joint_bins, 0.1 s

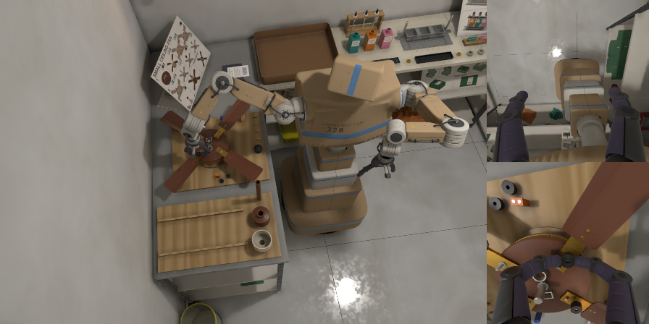R joints 40 129 -79 94 -55 27 168, 40 -693 88, 0 0 -100, -19 -98 0, 17, tips 0 -17 130, 0 16 131. L joints 115 10 -88 120 -84 23 -68, 282 91 152, 0 0 -100, 0 -100 0, 126, tips 0 75 146, 0 -74 147. Torso joints 455. Base. Camera 971 -473 1754, -46 -1 -89, 11 99 -7

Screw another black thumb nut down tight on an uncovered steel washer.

124 128 128 128 132 130 110 48 128 126 128 128 130 128 128 128 128 128 128 128 128 255 128 128 128 128 128 128 128 128 128 128
